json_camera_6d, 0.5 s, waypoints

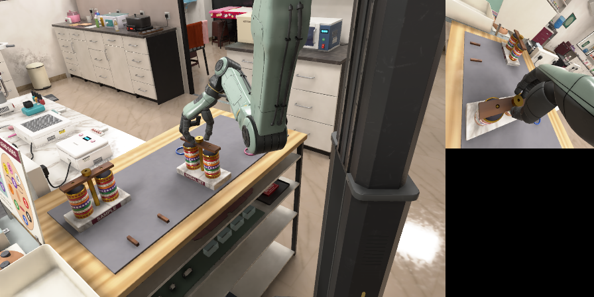R -86 -40 1148, 7 85 53, -99 13 -9, 33, tips 19 30 148, 31 81 150, 8 82 150, -13 49 79. Base. Camera 723, -7 -86 -51
{"arm": {"position": [-0.086, -0.040, 1.148], "rotation": [0.148, 0.515, -0.845, -0.987, 0.135, -0.090], "gripper": 0.033, "thumb": [0.019, 0.030, 0.148], "index": [0.031, 0.081, 0.150], "middle": [0.008, 0.082, 0.150], "ring": [-0.013, 0.049, 0.079]}, "base": [0.000, 0.000, 0.000]}

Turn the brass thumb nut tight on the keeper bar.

{"arm": {"position": [-0.086, -0.041, 1.147], "rotation": [0.499, 0.420, -0.758, -0.865, 0.304, -0.400], "gripper": 0.033, "thumb": [0.019, 0.030, 0.149], "index": [0.031, 0.082, 0.150], "middle": [0.008, 0.082, 0.150], "ring": [-0.013, 0.048, 0.079]}, "base": [0.000, 0.000, 0.000]}
